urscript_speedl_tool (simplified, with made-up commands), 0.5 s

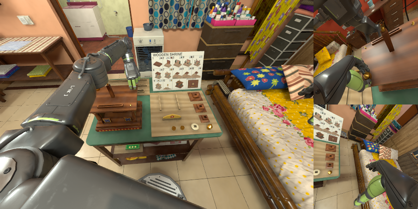R 424 234 191, 0 100 0, 55 0 84, 96, tips 15 -12 123, 21 106 124, 4 106 125, -13 107 122, -28 104 102. L -150 437 510, -1 100 0, -35 0 94, 20, tips 14 -29 124, 24 -63 125, 5 -64 125, -10 -43 56, -22 -42 51. Base. Head 18 50. Camera 1416, 0 77 64, 100 0 0

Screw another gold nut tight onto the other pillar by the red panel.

right: speedl(in_tool([0.001, 0.000, 0.000, 0.00, 0.00, 0.00]), a=5)
right: rq_move(0)
right: set_thumb([0.000, 0.000, 0.000])
right: set_index([0.000, 0.000, 0.000])
right: set_middle([0.000, 0.000, 0.000])
right: set_ring([0.000, 0.000, 0.000])
right: set_little([0.000, 0.000, 0.000])
left: speedl(in_tool([0.001, 0.000, -0.005, 0.00, 0.00, -1.45]), a=5)
left: rq_move(155)
left: set_thumb([0.001, 0.017, 0.000])
left: set_index([0.000, -0.018, 0.000])
left: set_middle([0.002, -0.017, 0.000])
left: set_ring([0.000, 0.002, 0.011])
left: set_little([0.001, 0.006, 0.012])
set_base([0.000, 0.000, -0.002])
set_head([0.00, 0.00])
